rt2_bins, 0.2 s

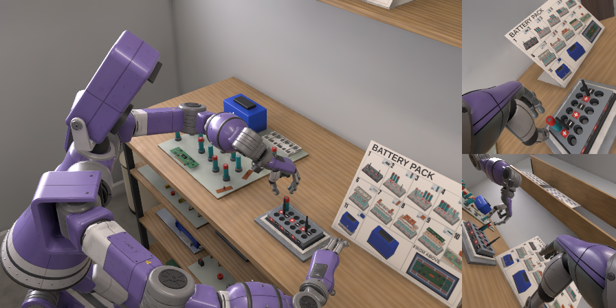R 657 -246 151, 56 48 -67, 21 71 68, 96, tips 15 -12 123, 21 106 124, 4 106 125, -13 107 122. L 594 119 111, 3 2 -100, -99 -16 -4, 29, tips 15 -25 124, 24 -69 125, 6 -69 126, -10 -42 61. Base. Camera 367 -1087 1105, 4 82 -57, 100 -8 -3

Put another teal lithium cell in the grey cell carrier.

0 128 128 128 128 128 128 0 128 128 128 128 128 128 128 128 128 128 128 128 114 157 137 127 129 144 174 128 128 128 127 128 128 128 128 128 128 128 130 128 128 128
